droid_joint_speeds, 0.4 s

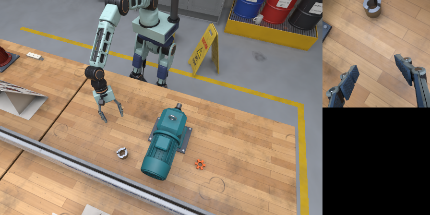R joints -9 61 4 61 14 45 124, 715 207 123, 18 28 -94, 84 -54 0, 83. Torso joints 427. Base. Camera 979 695 1018, -44 -27 -86, -53 85 0

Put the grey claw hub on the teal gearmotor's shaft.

[0.00, 0.00, 0.00, 0.00, 0.00, 0.00, 0.00, 0.40, 0.000, 0.074, 0.068, 0.008]
